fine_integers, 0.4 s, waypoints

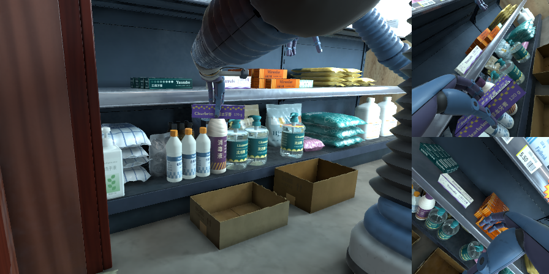R 632 -16 628, -1 0 -100, 100 0 -1, 116, tips 15 -27 139, 23 111 142, 6 111 142, -11 112 137. L 640 368 424, 27 -20 -94, -74 58 -34, 40, tips 15 -14 145, 23 -69 142, 6 -70 142, -11 -71 137. Camera -87 844 530, 84 -50 -22, -51 -86 1
63160,-1622,62781,-22195,-22188,63,11620,1504,-2702,13872,2304,11072,14223,605,11097,14214,-1055,11152,13746,63969,36792,42426,-12864,26506,-4608,4023,1515,-1431,14459,2294,-6946,14239,616,-6964,14237,-1079,-7139,13749

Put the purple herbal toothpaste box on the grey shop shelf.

63171,-1638,62769,-22198,-22189,69,11620,1502,-2701,13872,2305,11069,14224,607,11094,14215,-1056,11148,13747,66968,44832,52025,-18070,22604,-3930,2533,1521,-2316,14509,2285,-6310,14121,612,-6541,14107,-1068,-6917,13693
